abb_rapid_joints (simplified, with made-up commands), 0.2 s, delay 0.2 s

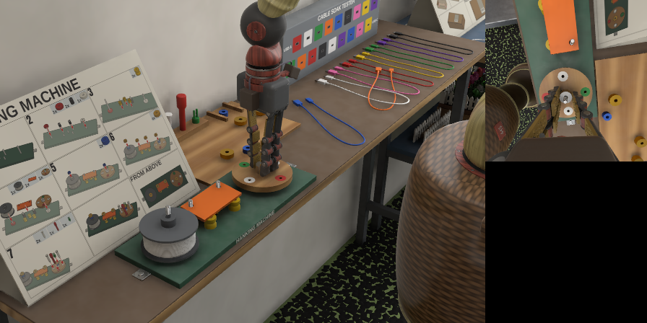R joints -15 10 35 109 1 27 -67, 465 119 60, -1 1 -100, 99 -15 -1, 23. Torso joints 257. Base. Camera -178 1136 761, 48 -71 -51, -83 -56 0
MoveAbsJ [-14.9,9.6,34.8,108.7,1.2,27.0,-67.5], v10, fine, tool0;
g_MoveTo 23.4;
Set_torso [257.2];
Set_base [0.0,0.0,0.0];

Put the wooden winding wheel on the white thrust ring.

MoveAbsJ [-15.0,10.0,35.2,108.6,1.1,26.3,-67.4], v10, fine, tool0;
g_MoveTo 34.5;
